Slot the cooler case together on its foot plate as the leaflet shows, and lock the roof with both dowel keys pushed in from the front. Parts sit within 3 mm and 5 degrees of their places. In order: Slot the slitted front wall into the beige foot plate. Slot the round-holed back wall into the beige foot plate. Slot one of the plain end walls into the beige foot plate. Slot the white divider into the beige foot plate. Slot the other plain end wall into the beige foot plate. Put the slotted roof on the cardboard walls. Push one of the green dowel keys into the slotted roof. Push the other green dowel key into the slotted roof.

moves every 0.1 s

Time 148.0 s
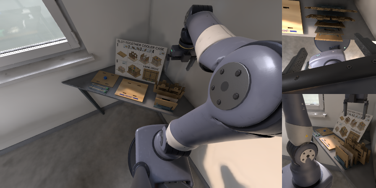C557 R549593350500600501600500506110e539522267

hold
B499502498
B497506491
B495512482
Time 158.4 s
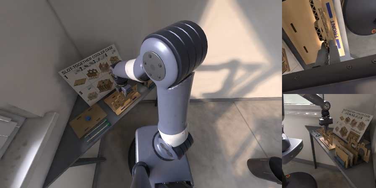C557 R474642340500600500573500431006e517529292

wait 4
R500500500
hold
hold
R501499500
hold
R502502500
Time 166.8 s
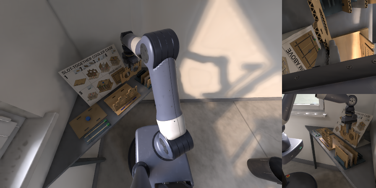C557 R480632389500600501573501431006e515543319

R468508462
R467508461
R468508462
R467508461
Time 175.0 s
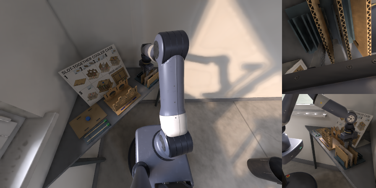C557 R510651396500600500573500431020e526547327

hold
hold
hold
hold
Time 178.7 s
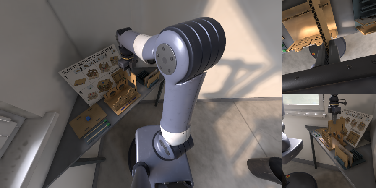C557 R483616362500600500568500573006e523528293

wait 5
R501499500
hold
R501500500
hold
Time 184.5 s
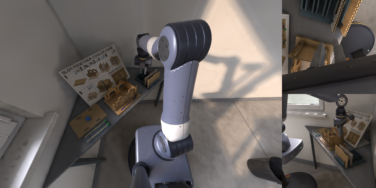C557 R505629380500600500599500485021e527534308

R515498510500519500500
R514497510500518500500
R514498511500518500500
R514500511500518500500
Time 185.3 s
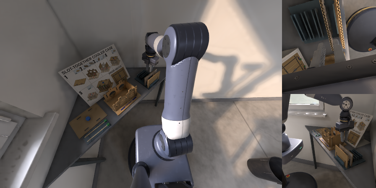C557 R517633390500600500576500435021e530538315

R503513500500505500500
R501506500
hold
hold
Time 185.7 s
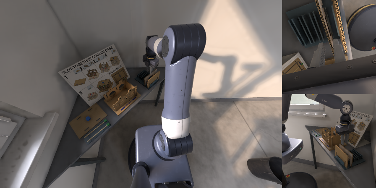C557 R517637391500600500573500432021e530539317

hold
hold
R501511498
R501522498501501500500
R501526498
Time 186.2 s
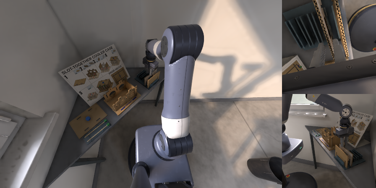C557 R517641391500600501573501431021e530540318

R501525499
R501521499
R501516499
R500507499
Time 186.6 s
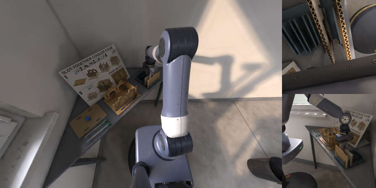C557 R517651390500600501573501431021e530543322

R500501499
hold
hold
R501499499500500500480
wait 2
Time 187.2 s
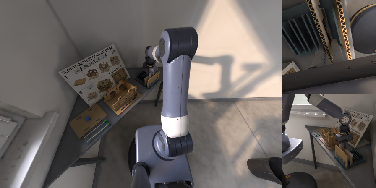C557 R517651390500600501573501431015e529543323

hold
hold
hold
R501492500
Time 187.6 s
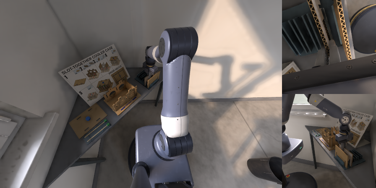C557 R517651390500600501573501431006e529543323

R501478500
R500465499
R498457497
R494460493499495500500
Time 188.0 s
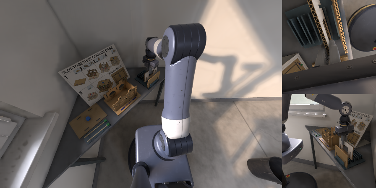C557 R517636390500600501573501432006e530539317

R487467487500488500500
R481472482500483500500
R478474480500481500500
R478475480499481500500
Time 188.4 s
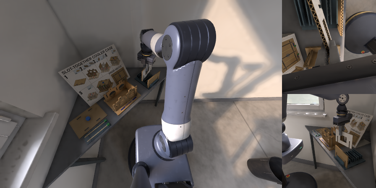C557 R508624382500600501588501453006e529533307

R479475479499482500500
R479475479500482501500
R478474479500481501500
R479475480499482500500
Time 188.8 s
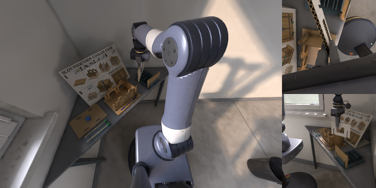C557 R499613373500600501598501479006e527529298

R478475481499482500500
R478475480500482500500
R479474480500481500500
R479475480500481500500
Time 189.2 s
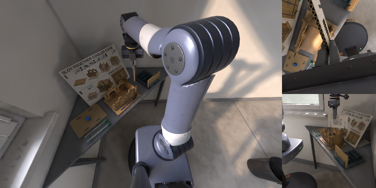C557 R490603366500600501600500504006e527527291

R478476479499482500500
R477478478499482500500
R476481478500481501500
R475489477500482501500
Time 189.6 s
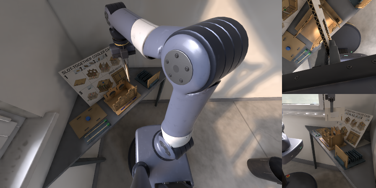C557 R478593355500600501593500536006e526526286

R473500476500482500500
R477516478499482500500
R483532484499482500500
R491540491500483501500
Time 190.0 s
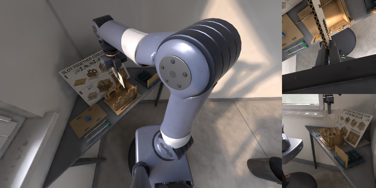C557 R469600347501600500582500557006e523526284

R496540495500484501500
R500531498500487500500
R501523499500491500500
R501513499500495500500
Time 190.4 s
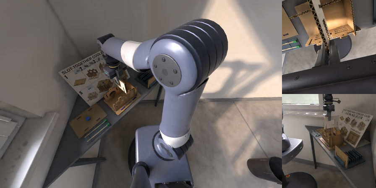C557 R468615346500600500569500573006e521527287

hold
R501501500
hold
hold
R501512500500500501500
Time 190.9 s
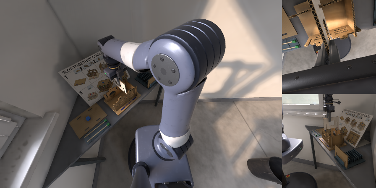C557 R468616346500600500568500573006e520527287

R500526500501500501500
R500533500
R500532499
R501528499
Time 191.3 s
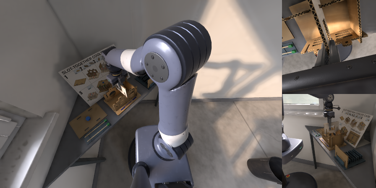C557 R468629346500600501568500573006e517529291

R501520499
R501510500
hold
hold
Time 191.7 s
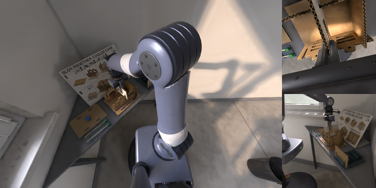C557 R468635346500600501568500573006e515530293

hold
R501503499
R501506499
R501509499
R501511500
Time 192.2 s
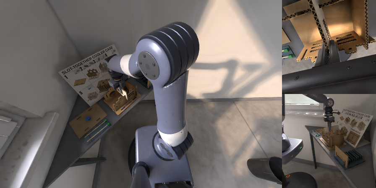C557 R468637346500600501568500573006e514530294

R501516500
R501520499
R501520499
R501515500
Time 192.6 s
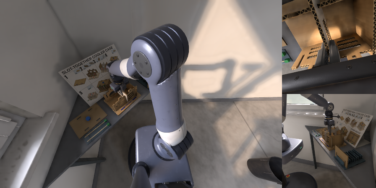C557 R468646346500600501568500573006e511533297

R501511500
R501508500
R501504499
hold
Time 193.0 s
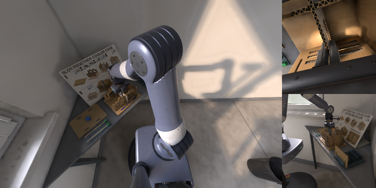C557 R468650346500600501568500573006e510534299

hold
hold
R501500500500500500514
hold
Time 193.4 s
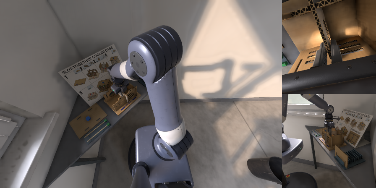C557 R468650346500600501568500573016e510534299

R501499500
hold
R501491500
R501478499
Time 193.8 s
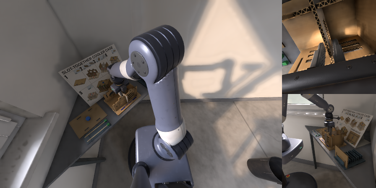C557 R468647346500600501568499573020e510533299

R502467500
R503460502500501501500
R509466505500505500500
R517480510500512500500
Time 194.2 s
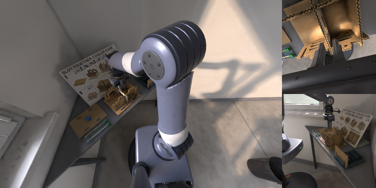C557 R470632348499600501572500569020e516529293

R522493514499517500500
R524497515499519500500
R524498515500519500500
R525498516500519500500
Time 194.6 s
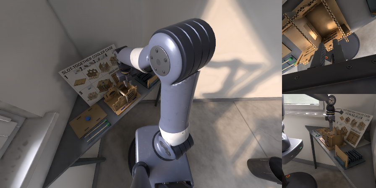C557 R479631354499600500587501549020e520529294

R525498516500518500500
R524498515500518499500
R524497515501518499500
R524497516501518500500
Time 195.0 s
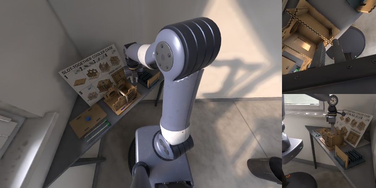C557 R491630362500600501598500520020e523529296

R524498515500518500500
R524498515500519500500
R524498515500519500500
R524498515500518500500
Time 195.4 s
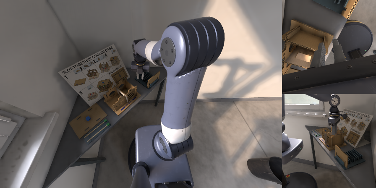C557 R501630369499600500600501491020e527530299

R525498515500518499500
R524498515500518499500
R523497515500518500500
R524497515500518500500
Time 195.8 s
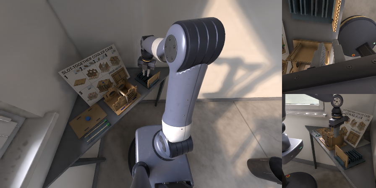C557 R510629375500600500595500467020e529531303

R524498515500518500500
R524500515500518500500
R522504514500517499500
R520511512501516499500
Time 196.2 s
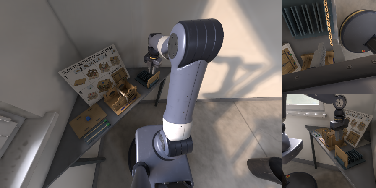C557 R520629382500600500582500443020e532533308

R514516508501513500500
R507518504500509500500
R502514501500505500500
hold
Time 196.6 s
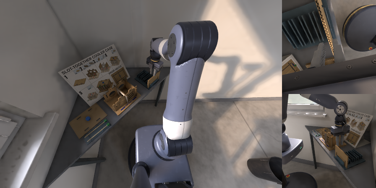C557 R524637384500600500573500431020e533535312

R501500499
hold
hold
R500510499
R501522499
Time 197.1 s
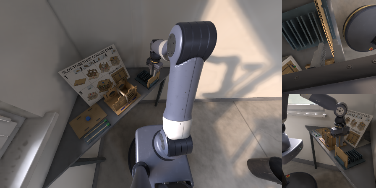C557 R524640384500600500573500431020e533536313

R501527499501500500500
R501525499
R500520499
R500515499
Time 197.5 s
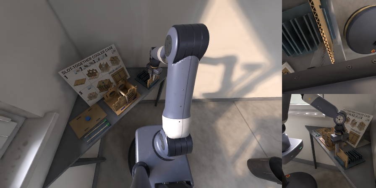C557 R524650384500600501573501431020e533539318

R500508499
hold
hold
R501499499
R501499499500500500480
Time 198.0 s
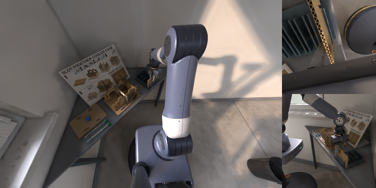C557 R524652384500600501573501431020e533540319

hold
hold
hold
hold
hold
